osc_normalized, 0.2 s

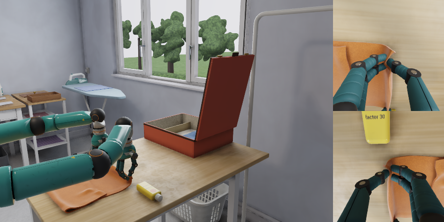R 655 -95 46, 4 0 -100, -100 -1 -4, 0, tips 0 -6 146, 12 12 146, -12 11 146. L 645 119 48, 5 0 -100, 100 1 5, 0, tips 0 4 145, 12 -11 146, -12 -10 146. Base. Camera 57 -1059 624, 63 74 -25, 76 -65 -1

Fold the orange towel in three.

[-0.069, 0.000, 0.108, -0.005, -0.045, 0.000, 1.00, 0.000, 0.000, 0.000, 0.000, 0.000, 0.000, 0.000, 0.000, 0.000, -0.063, -0.001, 0.109, 0.001, -0.045, 0.000, 1.00, 0.000, 0.000, 0.000, 0.000, 0.000, 0.000, 0.000, 0.000, 0.000, 0.000, 0.000, 0.000]
